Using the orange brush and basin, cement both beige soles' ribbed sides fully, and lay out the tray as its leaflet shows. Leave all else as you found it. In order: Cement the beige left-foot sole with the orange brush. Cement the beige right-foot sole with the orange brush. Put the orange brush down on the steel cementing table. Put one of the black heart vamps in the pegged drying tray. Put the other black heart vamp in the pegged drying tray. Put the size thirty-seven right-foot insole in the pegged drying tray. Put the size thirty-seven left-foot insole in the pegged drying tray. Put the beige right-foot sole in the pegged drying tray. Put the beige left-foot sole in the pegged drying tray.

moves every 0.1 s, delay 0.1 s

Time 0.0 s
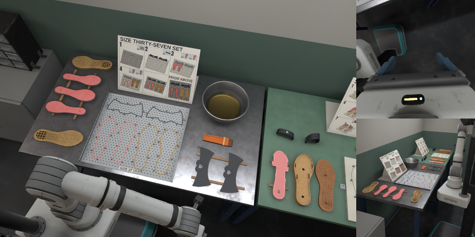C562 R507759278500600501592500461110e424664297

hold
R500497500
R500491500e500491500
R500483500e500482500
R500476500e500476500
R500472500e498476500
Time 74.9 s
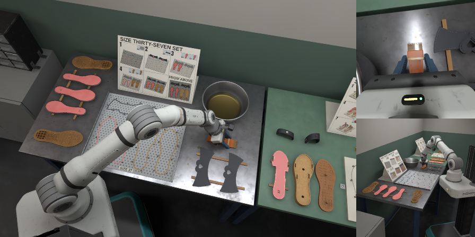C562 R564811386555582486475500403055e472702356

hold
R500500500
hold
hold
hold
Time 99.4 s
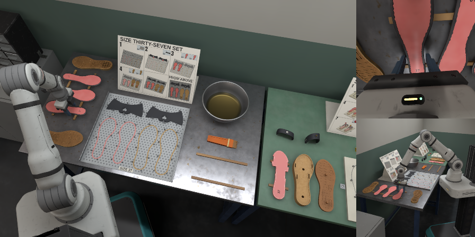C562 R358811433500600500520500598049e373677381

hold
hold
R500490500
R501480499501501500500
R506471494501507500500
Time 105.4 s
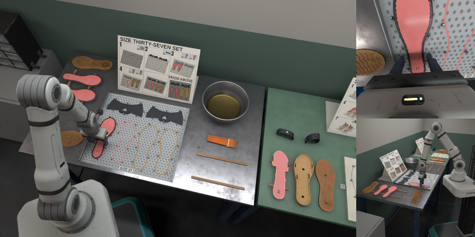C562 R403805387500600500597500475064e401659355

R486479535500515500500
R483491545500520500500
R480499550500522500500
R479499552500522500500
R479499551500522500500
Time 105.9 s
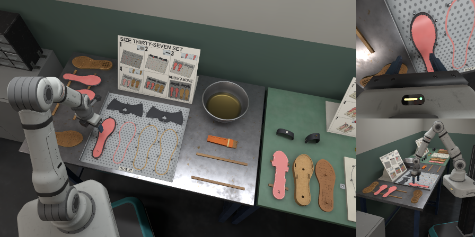C562 R393799409500600500583500444074e396662359

R480499551500522500500
R480499551501523500500
R479499551501523500500
R480498550501522500500
R480499551501522500500
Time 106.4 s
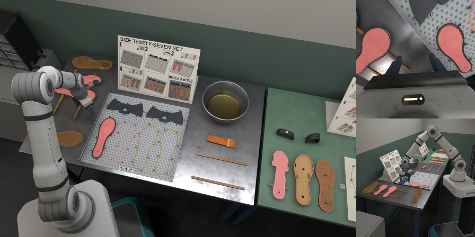C562 R384798432500600499558499418074e390673371

R480499551501522500500
R479499551501523500500
R479499551500523500500
R480499551501522500500
R480499551501522500500
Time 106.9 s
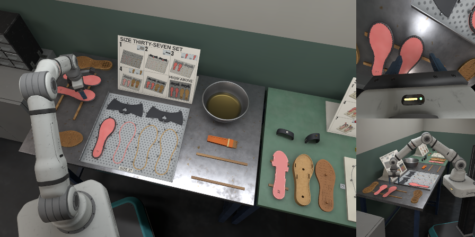C562 R372797461500600499518499402074e384690383

R480498551501522500500
R482500546501520500500
R484501541501517500500
R487504533501514500500
R491511521501509500500
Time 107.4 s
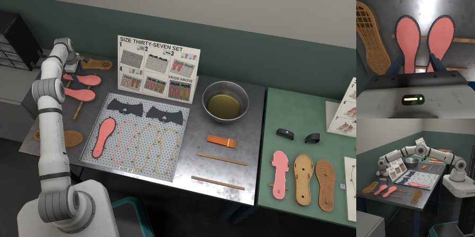C562 R363797481500600499487499401074e380718394

R496515511501505500500
R499509504
hold
hold
R495504498
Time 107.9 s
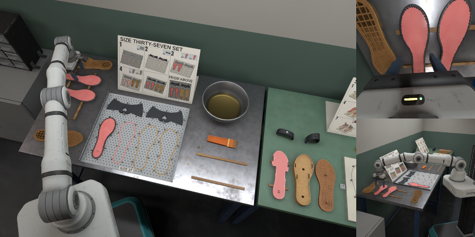C562 R362802485500600500480500402074e379727395

R491509496
R491514496
R496517497
R500518499
R500515500
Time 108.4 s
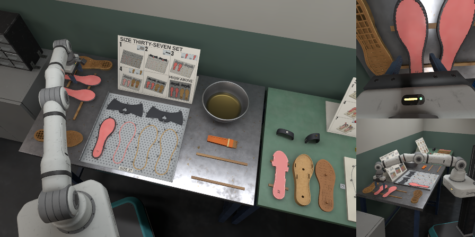C562 R359808484500600500480500402074e377729395

R500508500
hold
hold
hold
hold
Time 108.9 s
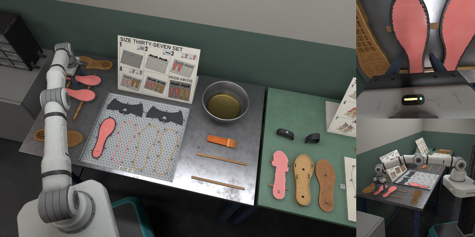C562 R359811484500600500480500402074e377730395

R500500500500500500465
hold
hold
hold
hold
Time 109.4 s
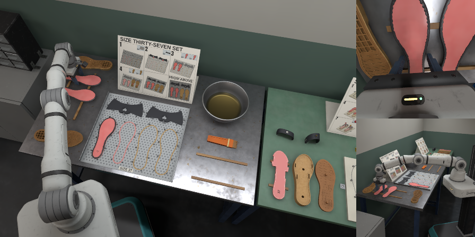C562 R359811484500600500480500402057e377730395

hold
hold
hold
R500488500
R502477498500499500500
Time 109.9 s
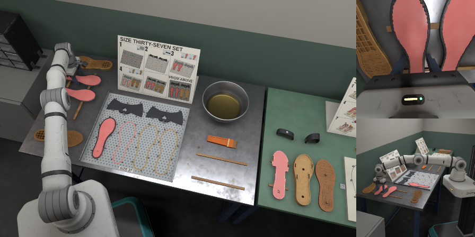C562 R359811484500600500480500402056e377730395

R508469489500495500500
R517471477500490500500
R525480465500485500500
R531491456500482500500
R533499453499480500500
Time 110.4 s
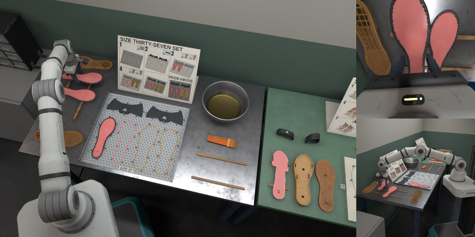C562 R366799474500600501496501400056e382700388

R533500453499480500500
R533500453499480500500
R533500453499480500500
R533500453499480500500
R533500453499480500500
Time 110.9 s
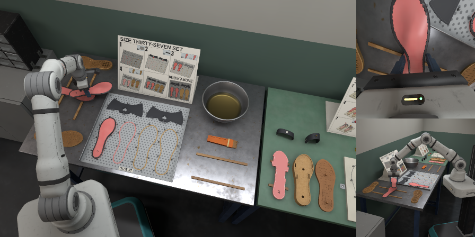C562 R384799450500600501531501405056e392680377

R533499453499480500500
R533499454499480499500
R533500454499480499500
R533500454499480500500
R533500454500480500500
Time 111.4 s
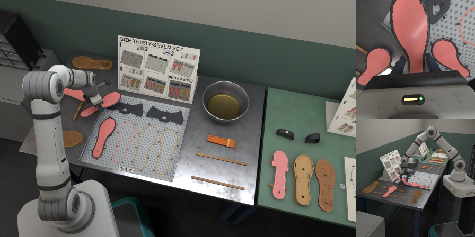C562 R403800424500600500565500424056e401668366

R533500454500480500500
R532500454499480500500
R532500454499480499500
R533500454500480499500
R533500455500480500500
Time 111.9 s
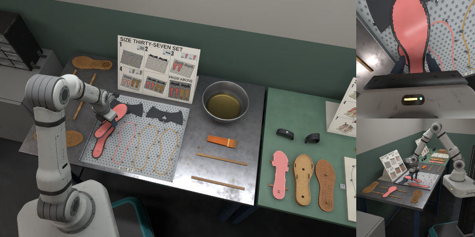C562 R418800403500600500586500449056e410660356

R532502455499480500500
R529505459499482500500
R520512472500488499500
R510517487500494499500
R503514496
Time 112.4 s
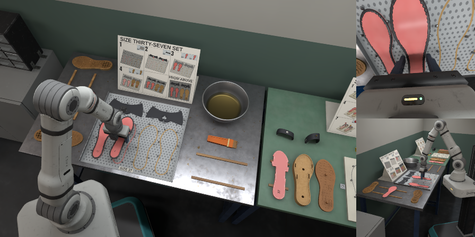C562 R432804384500600501597500476056e419659352

R500506500
R500500500500500500500
hold
R500501501
R499506501
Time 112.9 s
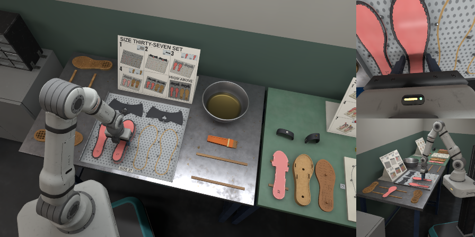C562 R432806384500600500597500476056e420661353

R499511501
R499514501
R500513501
R500509499
R500505499
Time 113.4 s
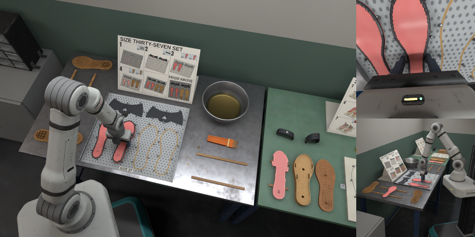C562 R432812385500600500597500476056e422665358

hold
hold
hold
R500500500500500500511
hold
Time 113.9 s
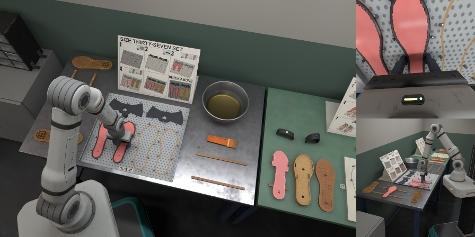C562 R432812385500600500597500476056e422665358

hold
hold
hold
hold
R500489500
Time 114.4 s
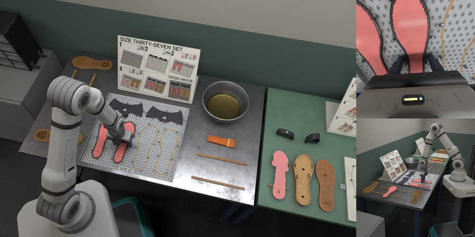C562 R432812385500600500597500476067e422665358

R498478500500501500516
R490469501500506500500
R478469503500511500500
R463479505500518500500
R451491506500524500500
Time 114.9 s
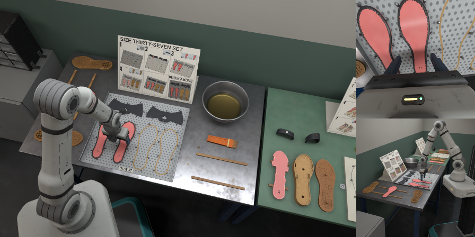C562 R423800386500600500593500462083e413656349

R446498506500527500500
R445499507500527500500
R445498506500527501500
R445498507500527501500
R445499507500527501500
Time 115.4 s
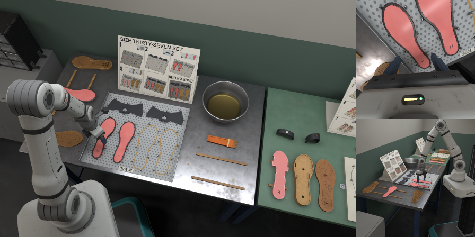C562 R398799388501600500568500427083e396655350

R444499507500527501500
R444499506500528501500
R445499507501528501500
R445499507501527501500
R445499507500527501500
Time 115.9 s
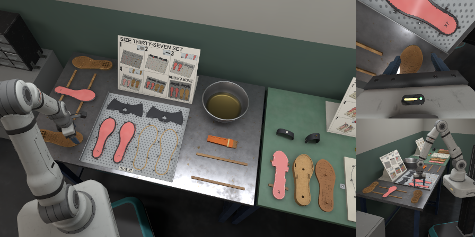C562 R370798391500600500526500403083e381657350

R445500507500527501500
R448502507500525500500
R464509505500518500500
R482515502500509501500
R495513501
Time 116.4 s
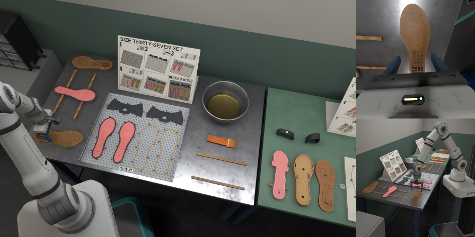C562 R346801394501600500486500401083e368662352

hold
hold
hold
R498505499
R496511497
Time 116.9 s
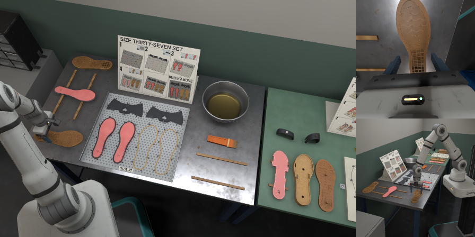C562 R346803394500600500486500401083e368663353

R496517496500499500500
R497519497
R498517498
R499513499
R500507499
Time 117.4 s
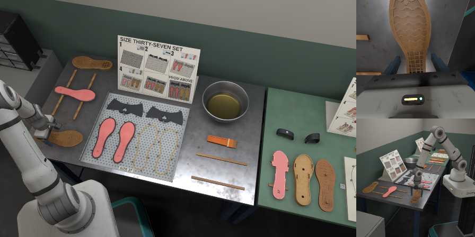C562 R344811393500600500487500401083e364669358

hold
hold
R500500500500500500465
hold
hold
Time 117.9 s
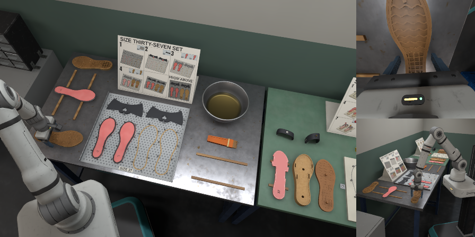C562 R344812393500600500487500401083e364669358

hold
hold
hold
hold
hold
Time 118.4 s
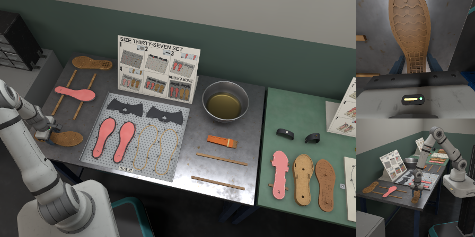C562 R344812393500600500487500401061e364669358

R500489500
R502477500
R508466499500498500500
R518464497500495500500
R533474494500490500500
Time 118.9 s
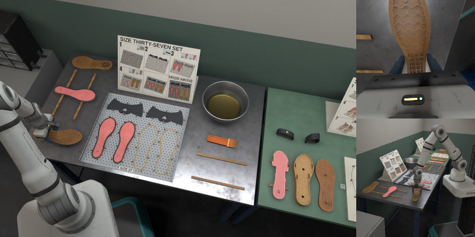C562 R347801392499600500490500400061e369661351

R547488492500486500500
R554497491500484499500
R556500491500483499500
R555500490500483499500
R555500490500484500500
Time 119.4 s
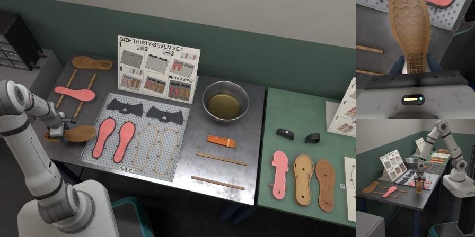C562 R374798388499600501518501402060e385655348

R555500490499484499500
R556500491499483499500
R556500491500483499500
R556500491500484499500
R555500491500484499500
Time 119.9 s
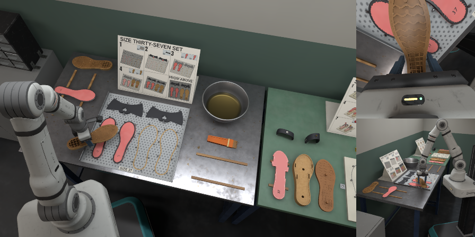C562 R399798384499600500543500410060e401654347

R555500491500483499500
R556500491500483500500
R556500491500484500500
R556500492500484499500
R556500491500483499500
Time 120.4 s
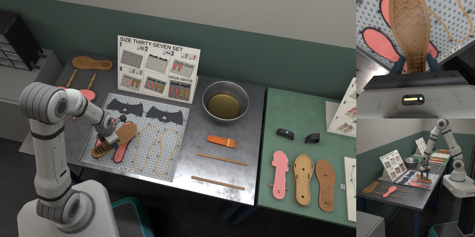C562 R428798379499600500567501426060e417654344

R556500491500483499500
R556501491500484499500
R556501492500484499500
R556500492499483499500
R557500492499483499500
